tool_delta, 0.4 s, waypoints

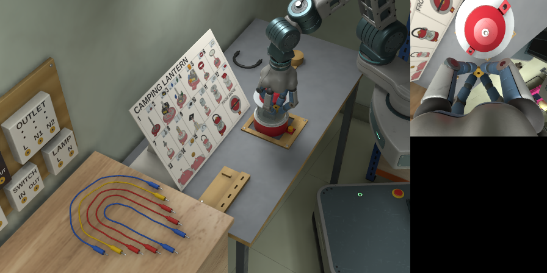R 174 1211 1254, -1 100 0, 82 0 -58, 18, tips 0 -19 156, 18 0 157, 0 18 157, -18 0 157. Base. Camera 1370, -2 73 68, 100 3 0

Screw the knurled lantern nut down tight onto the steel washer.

R556459463500500439485t500517491i475500485m500474484r526500484 B500500500
